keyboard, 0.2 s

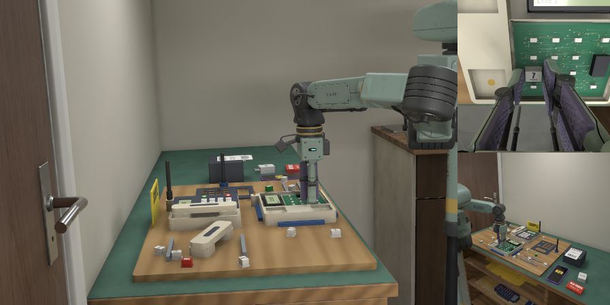R 186 373 1407, 0 100 0, -2 0 100, 24. Base. Camera 436, -1 18 98, 100 5 0

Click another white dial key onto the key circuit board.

> a3 r11 s6 e1 z4
